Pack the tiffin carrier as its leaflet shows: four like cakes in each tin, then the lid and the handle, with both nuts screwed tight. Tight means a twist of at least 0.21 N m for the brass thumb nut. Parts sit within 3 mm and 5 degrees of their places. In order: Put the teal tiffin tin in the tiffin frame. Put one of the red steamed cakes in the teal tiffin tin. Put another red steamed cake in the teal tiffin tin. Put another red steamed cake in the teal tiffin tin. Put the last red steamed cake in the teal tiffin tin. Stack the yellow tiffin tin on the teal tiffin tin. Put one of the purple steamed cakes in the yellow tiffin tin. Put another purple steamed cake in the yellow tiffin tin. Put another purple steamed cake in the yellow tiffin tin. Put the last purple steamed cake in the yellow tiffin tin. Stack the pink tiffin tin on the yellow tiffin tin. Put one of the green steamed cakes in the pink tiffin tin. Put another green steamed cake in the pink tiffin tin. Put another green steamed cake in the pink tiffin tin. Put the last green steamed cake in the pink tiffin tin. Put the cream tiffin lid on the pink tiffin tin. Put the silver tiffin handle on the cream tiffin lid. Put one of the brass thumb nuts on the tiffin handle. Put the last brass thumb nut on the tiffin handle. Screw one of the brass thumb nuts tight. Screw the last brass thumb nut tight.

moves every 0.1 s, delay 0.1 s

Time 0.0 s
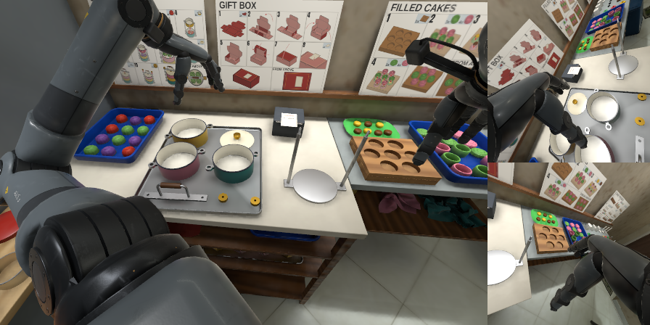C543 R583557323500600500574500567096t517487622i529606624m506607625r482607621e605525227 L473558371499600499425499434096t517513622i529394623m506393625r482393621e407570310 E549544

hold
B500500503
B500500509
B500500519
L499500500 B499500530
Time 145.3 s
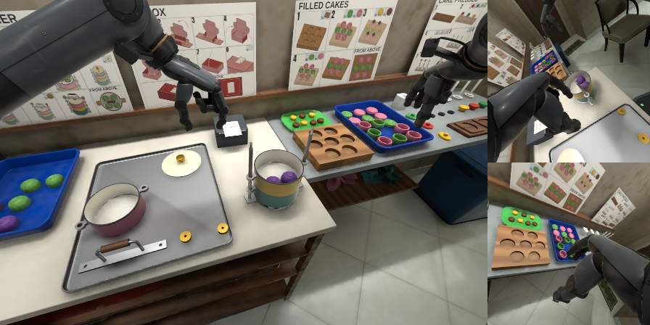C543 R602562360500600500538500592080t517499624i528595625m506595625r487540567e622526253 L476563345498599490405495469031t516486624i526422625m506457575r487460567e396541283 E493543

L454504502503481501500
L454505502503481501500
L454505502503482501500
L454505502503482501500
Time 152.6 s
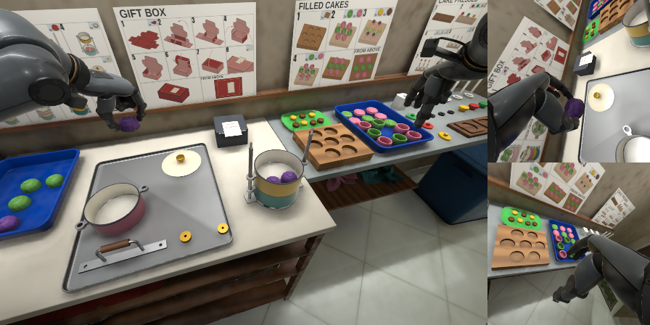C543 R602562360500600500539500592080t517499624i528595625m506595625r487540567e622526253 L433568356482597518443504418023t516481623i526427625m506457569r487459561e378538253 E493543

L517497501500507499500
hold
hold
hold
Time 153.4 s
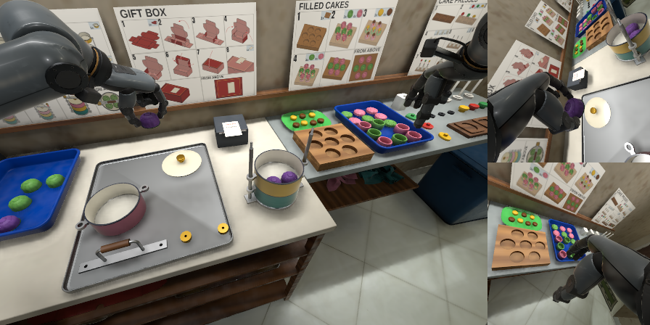C543 R602562360500600501538500592080t517499624i528595625m506595625r487540567e622526254 L449565357487597521427505432024t517481623i526427624m506456568r487459561e382539264 E493543

L550495501500519500500
L549494501500519500500
L548494501500519500500t500496500i500504500
L549494501500519500500e525499529
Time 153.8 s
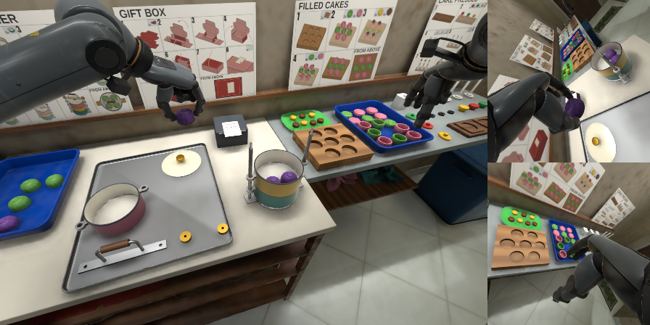C543 R602562360500600500539500592080t517499624i528595625m506595625r487540567e622526253 L468563358492597524412504453023t517481623i526428624m506456568r487459561e388541274 E493543

L549494501500519500500
L549494501500519499500
L549494501500519499500
L548495501500519500500
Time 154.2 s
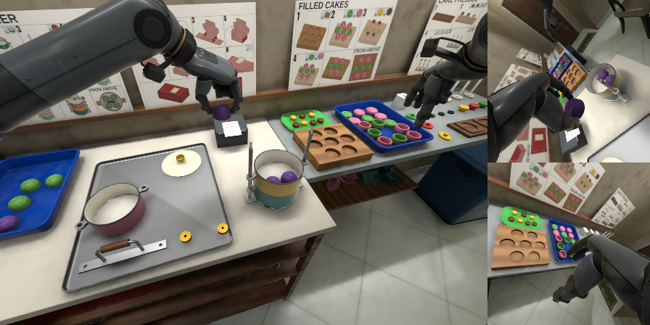C543 R602562360500600500539500592080t517499624i528595625m506595625r487540567e622526253 L490561358500597524402505480023t517481624i526428625m506456568r487459561e400541287 E493543

L549495501501519500500
L549494501501519499500
L548495501500519499500e544495517
L544499501500519500500
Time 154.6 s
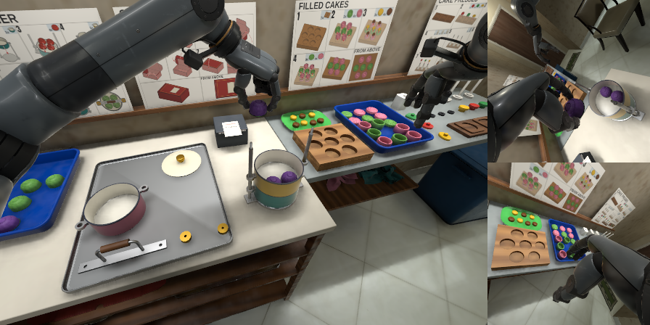C543 R602562360500600500539500592080t517499624i528595625m506595625r487540567e622526253 L511558359507597524401505509023t517481624i526428625m506456568r487459561e418541298 E493543

L538507501500517500500
L528525501500511500500
L518541501
L507551501501501499500
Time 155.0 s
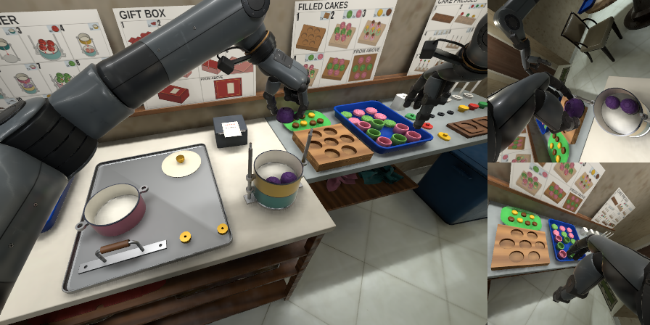C543 R602563360500600500539500592080t517499624i528595625m506595625r487540567e622526253 L526566360511597521405504530023t517481624i526428625m506456568r487459560e435542303 E493543

L501554500e491526499
L499553500e493523499
L500548500e495522498
L500530499
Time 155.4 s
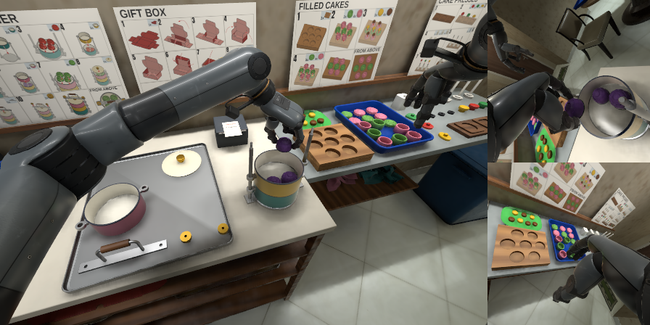C543 R602562360500600500538500592080t517499624i528595625m506595625r487540567e622526253 L528589360512597522405505530023t517481624i526428625m506456568r487459561e434553303 E493543

L500513499
hold
hold
hold
L500511500501500500500
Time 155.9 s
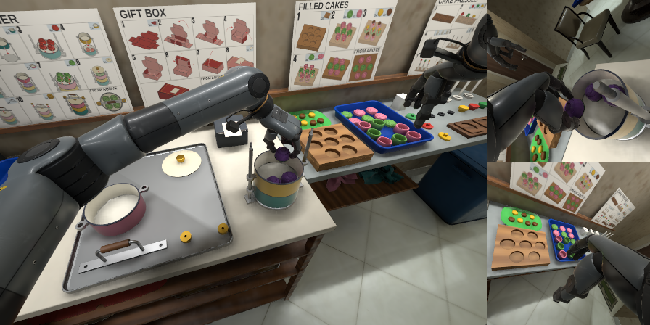C543 R602562360500600500538500592080t517499624i528595625m506595625r487540567e622526253 L528595360512597522405505530023t517481624i526428625m506456568r487459560e433557302 E493543

L500523499
L500526499501500500500
L500522500
L500516500
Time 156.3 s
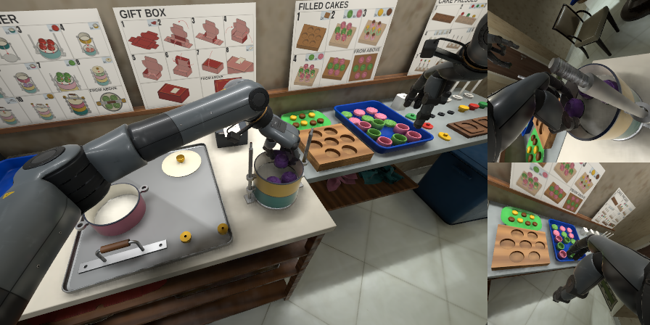C543 R602562360500600500538500592080t517499624i528595625m506595625r487540567e622526253 L528603360512596523405505530023t517481624i526428625m506456568r487459560e432561302 E493543

L500511500t499496499
L500504500
hold
hold
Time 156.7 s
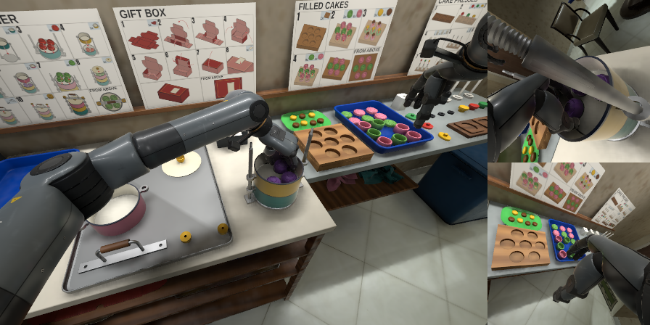C543 R602562360500600500538500592080t517499624i528595625m506595625r487540567e622526253 L528608360512596524405505530023t515481623i526428625m506456568r487459560e433564301 E493543

L499500499
hold
Lt502496500
hold
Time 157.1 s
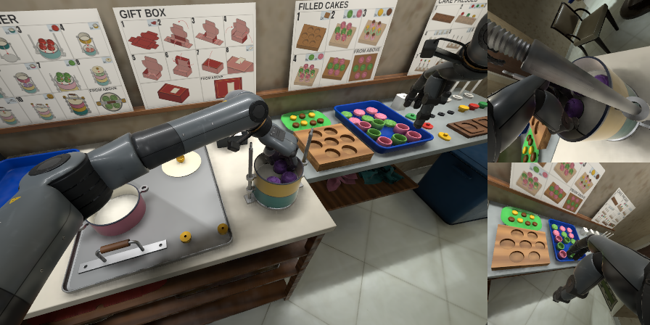C543 R602562360500600500538500592080t517499624i528595625m506595625r487540567e622526253 L528607359512596524405505530023t515481623i526428625m506456568r487459560e432564301 E493543

hold
Lt500498500i500502500
Lt499500500i500500501
Lt499501500i500499500
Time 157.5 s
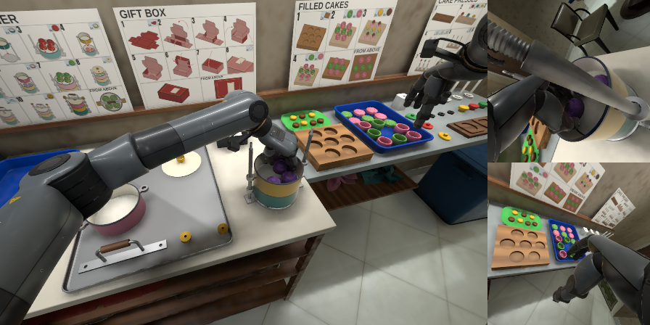C543 R602562360500600500538500592080t517499624i528595625m506595625r487540567e622526253 L528608359512596524405505530024t516481624i526428625m506456568r487459560e432564301 E493543

Lt500502500i500498500
Lt500502500
L500500499t500503500i500497500
Lt500503500i500497500
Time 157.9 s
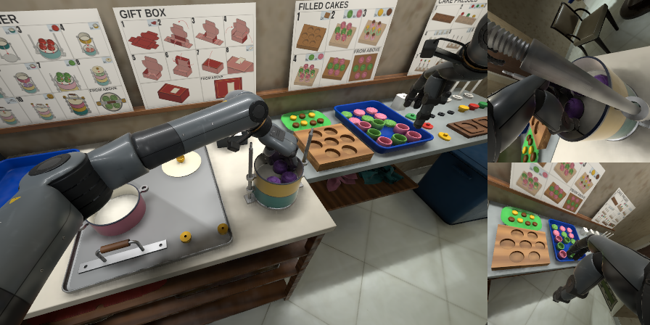C543 R602562360500600500538500592080t517499624i528595625m506595625r487540567e622526253 L528608359512596524405505530027t515484624i526425625m506456568r487459560e432564301 E493543

hold
Lt501501500i500498500m500500503r500501503
Lm500501505r500501504
Lm500500505r500501504
Lm500500504r500500503
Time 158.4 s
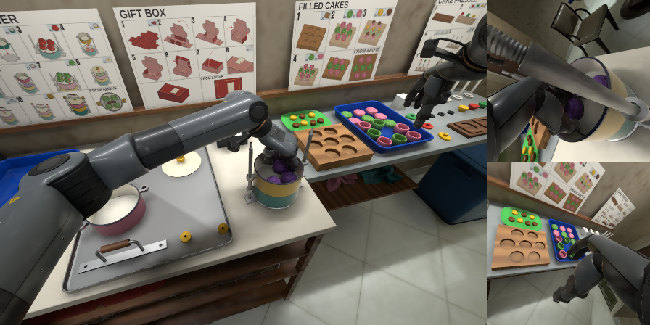C543 R602562360500600500538500592080t517499624i528595625m506595625r487540567e622526253 L528608359512596524405505530031t516486624i526422625m506456571r487460563e432564301 E493543

Lr500500502
L500500500
Lm500500501
Lt501495500i500506500r500500501
hold
Lt500495500i499506500
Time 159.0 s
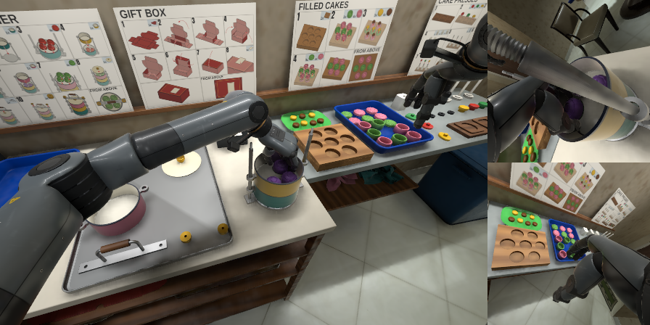C543 R602562360500600500538500592080t517499624i528595625m506595625r487540567e622526253 L528608359512596524405505530029t516485624i526423625m506456575r487460566e432564301 E493543

Lt500498500i500503499
Lt500496500i499505499m500500498r500500498
Lm500500497r500500497
Lt501494499i500505499m500500497r500500497
